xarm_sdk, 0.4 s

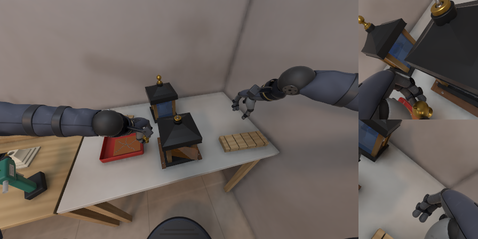R 527 -263 242, 0 1 -100, 97 26 0, 40, tips 15 19 125, 23 74 125, 6 74 125, -10 40 66, -22 39 60. L 451 147 159, 0 0 -100, -97 26 0, 20, tips 15 -29 124, 24 -64 125, 6 -64 125, -10 -43 56, -22 -42 51. Base. Head 0 45. Camera 132 0 590, 71 0 -70, 0 -100 0
right.set_servo_cartesian([527.3, -262.7, 241.8, 179.9, -0.3, 104.9])
right.set_gripper_position(355)
right.move_thumb(15.0, 19.2, 124.6)
right.move_index(23.4, 74.5, 125.1)
right.move_middle(6.3, 74.2, 125.1)
right.move_ring(-9.8, 40.5, 66.4)
right.move_little(-21.6, 39.3, 59.9)
left.set_servo_cartesian([450.9, 147.4, 159.3, 180.0, 0.1, -105.1])
left.set_gripper_position(176)
left.move_thumb(14.6, -29.0, 123.9)
left.move_index(24.0, -63.7, 124.9)
left.move_middle(6.1, -64.0, 124.8)
left.move_ring(-9.6, -42.7, 56.1)
left.move_little(-21.8, -42.0, 51.0)
base.move(0.0, 0.0, 0.0)
head.move(0.1, 44.8)

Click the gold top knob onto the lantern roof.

right.set_servo_cartesian([527.1, -262.5, 242.4, 179.9, -0.3, 104.9])
right.move_thumb(15.2, 19.1, 124.3)
right.move_index(23.3, 74.7, 125.1)
right.move_middle(6.3, 74.4, 124.9)
right.move_ring(-9.6, 40.5, 65.8)
right.move_little(-21.4, 39.3, 60.0)
left.set_servo_cartesian([492.2, 126.6, 245.3, 180.0, 0.1, -105.1])
left.set_gripper_position(45)
left.move_thumb(15.8, -38.2, 121.6)
left.move_index(23.1, -58.8, 123.8)
left.move_middle(6.1, -59.5, 123.0)
left.move_ring(-9.7, -42.2, 56.2)
left.move_little(-21.5, -42.0, 51.0)
head.move(0.1, 44.9)
